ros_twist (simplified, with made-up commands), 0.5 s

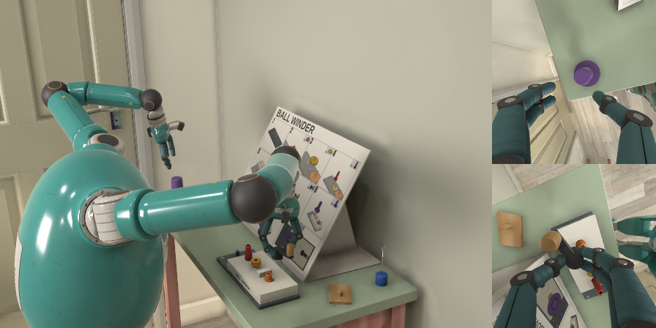R 411 -184 1025, -9 0 -100, -98 19 9, 17, tips 0 -18 145, 12 15 146, -12 16 147. L 253 489 1071, 22 22 -95, -23 -94 -27, 55, tips 0 37 145, 12 -35 147, -12 -36 147. Base. Camera -34 -1433 1722, 27 90 -33, 96 -29 -3

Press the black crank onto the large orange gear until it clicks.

right_twist: {linear: {x: -0.041, y: 0.016, z: -0.067}, angular: {x: -0.02, y: -0.15, z: -0.47}}
right_gripper: {position: 0.002}
right_thumb: {thumb_x: 0.000, thumb_y: 0.000, thumb_z: 0.000}
right_index: {index_x: 0.000, index_y: 0.000, index_z: 0.000}
right_middle: {middle_x: 0.000, middle_y: 0.000, middle_z: 0.000}
left_twist: {linear: {x: 0.000, y: 0.000, z: 0.000}, angular: {x: 0.00, y: 0.00, z: 0.00}}
left_gripper: {position: 0.055}
left_thumb: {thumb_x: 0.000, thumb_y: 0.000, thumb_z: 0.000}
left_index: {index_x: 0.000, index_y: 0.000, index_z: 0.000}
left_middle: {middle_x: 0.000, middle_y: 0.000, middle_z: 0.000}
cmd_vel: {linear: {x: 0.000, y: 0.000}, angular: {z: 0.000}}
